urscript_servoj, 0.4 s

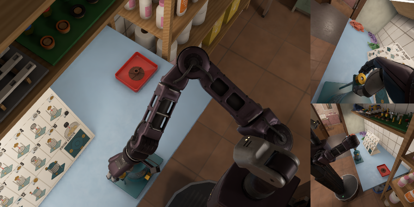R joints 111 10 -117 116 65 -35 60, 390 131 168, 0 -2 -100, 45 89 -2, 32, tips 12 17 105, 19 60 105, 5 61 106, -9 34 50, -19 33 45. Torso joints 681. Base. Camera 160 277 1305, 23 -33 -91, -81 -59 1
servoj([1.9440, 0.1666, -2.0481, 2.0202, 1.1273, -0.6158, 1.0451])
rq_move(155)
set_thumb([0.012, 0.017, 0.105])
set_index([0.019, 0.060, 0.105])
set_middle([0.005, 0.061, 0.106])
set_ring([-0.009, 0.034, 0.050])
set_little([-0.019, 0.033, 0.045])
set_torso([0.681])
set_base([0.000, 0.000, 0.0000])

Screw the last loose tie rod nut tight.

servoj([1.8255, 0.2284, -1.9521, 1.8414, 1.8103, -0.5604, -0.1204])
rq_move(153)
set_middle([0.005, 0.062, 0.106])
set_ring([-0.009, 0.034, 0.056])
set_little([-0.018, 0.033, 0.049])
